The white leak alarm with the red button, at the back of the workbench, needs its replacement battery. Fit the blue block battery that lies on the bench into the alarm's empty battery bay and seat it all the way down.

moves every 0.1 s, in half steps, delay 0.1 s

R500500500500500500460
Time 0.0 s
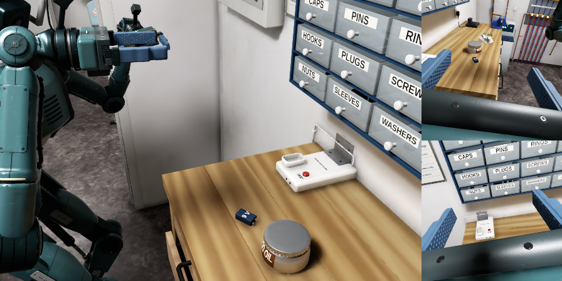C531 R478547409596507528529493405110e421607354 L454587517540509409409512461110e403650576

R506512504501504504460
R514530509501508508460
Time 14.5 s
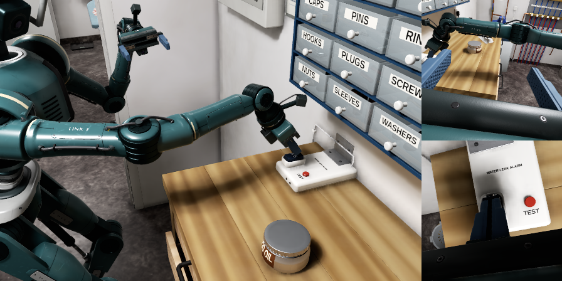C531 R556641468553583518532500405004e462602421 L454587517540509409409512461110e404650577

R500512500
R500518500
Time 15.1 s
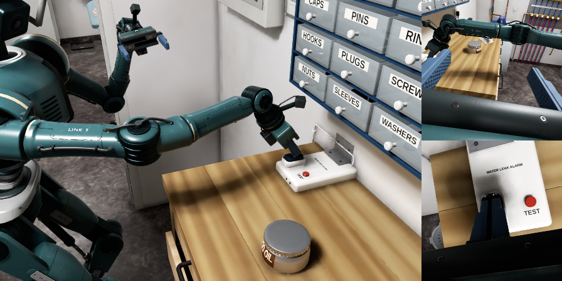C531 R556642468554582518532500405004e462603420 L454587517540509409409512461110e404650577

R500548500
R503548501
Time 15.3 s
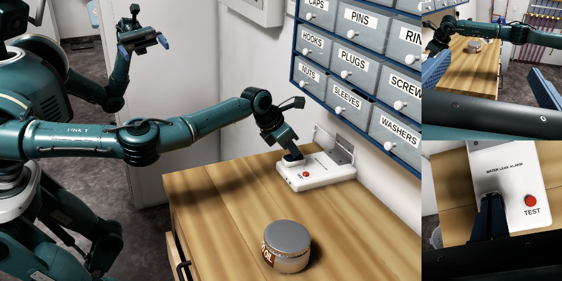C531 R556643468554582518532500405004e462603420 L453587517540509409409513461110e403650577

R503550501
R503558501
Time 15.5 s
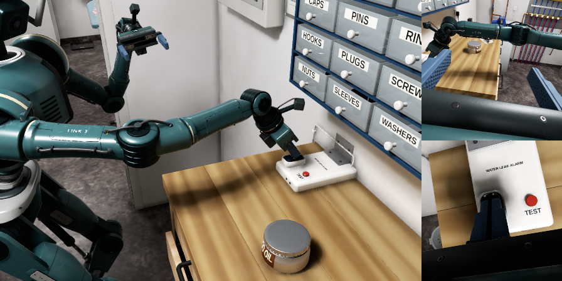C531 R556644468555582518532500405003e462604420 L453587517540509409409513461110e403650577

R500564500
R500566500
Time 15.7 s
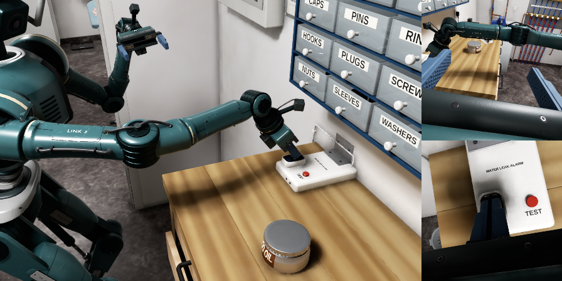C531 R556644468555581518532500405003e462604420 L453587517540509409409513461110e403650577

hold
hold
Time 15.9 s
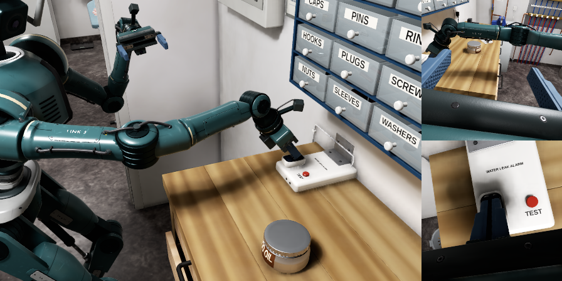C531 R556644468556581519532500405003e462604420 L453586517540509409409513461110e403650577

R500570500
R500572500
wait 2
R500534500
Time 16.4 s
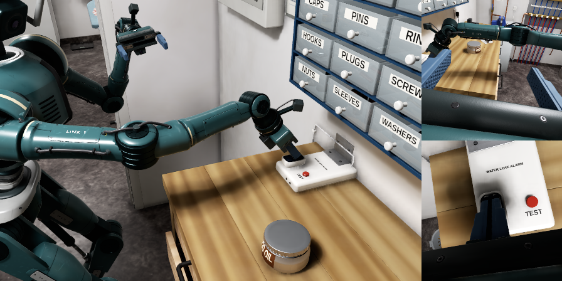C531 R556644468557580519532500405003e462605419 L453586517540509409409513461110e403650577

R497500499496500510540
R483478494497500508540
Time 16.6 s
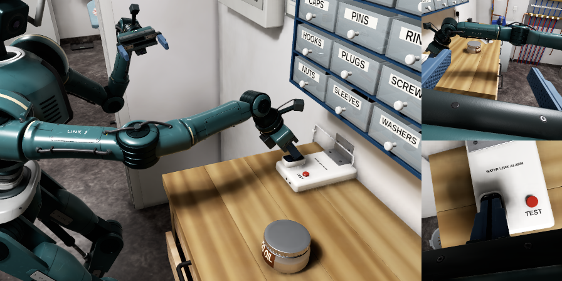C531 R556644468555582518532500405003e462604420 L454587517540509409409512461110e403650577

R464460486499500503540
R443448471503500501540
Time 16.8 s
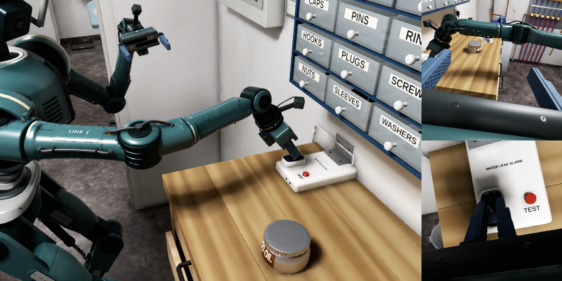C531 R554641467553583517532500405018e462603418 L454587517540509409409512461110e404650577

R426450460501500502540
R422446449500500500540
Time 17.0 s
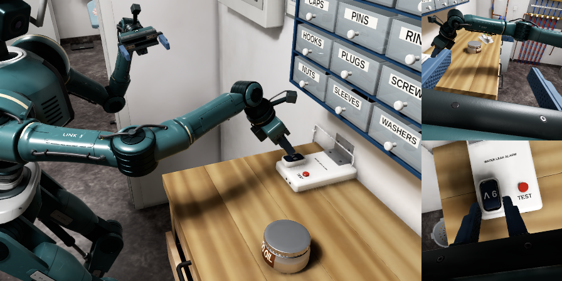C531 R548636464553583518532500405036e461601410 L454587517540509409409512461110e404650577

R427442447500500500540
R447448454501500502538
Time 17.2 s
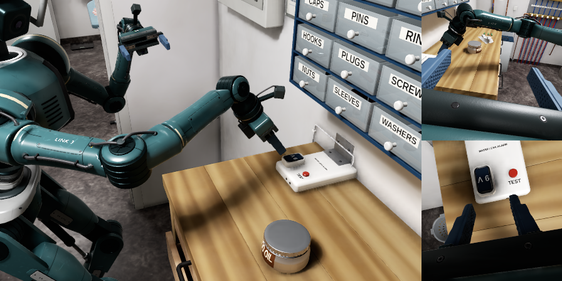C531 R539630458554582517532499405054e459600399 L454587517540509409409512461110e404650577

R465462466
R482478481
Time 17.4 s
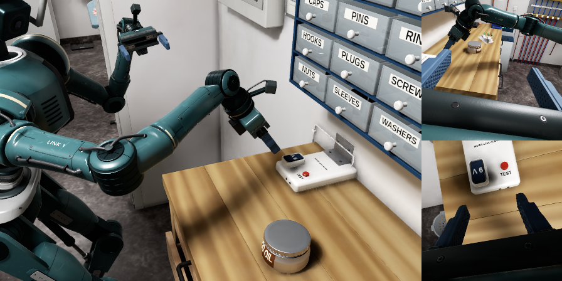C531 R534625454553583518532500405072e456598391 L454587517540509409409512461110e404650577

hold
hold
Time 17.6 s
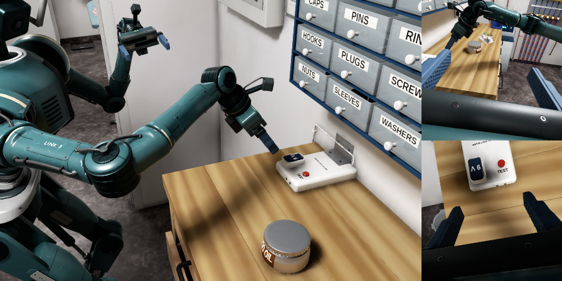C531 R533623452553583518532500405088e455597389 L454587517540509409409512461110e404650577

hold
hold
